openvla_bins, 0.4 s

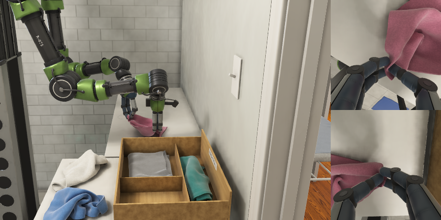R -34 78 1402, -1 93 36, 6 36 -93, 0, tips 0 -13 142, 12 -2 144, -12 0 145. L -163 24 1557, 1 95 30, 61 24 -76, 0, tips 0 12 143, 12 -2 146, -12 -2 146. Base. Camera 602, 1 -95 -32

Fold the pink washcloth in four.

122 150 124 128 115 123 0 128 128 128 128 128 128 128 128 128 116 152 117 127 118 124 0 128 128 128 128 128 128 128 128 128 128 128 128
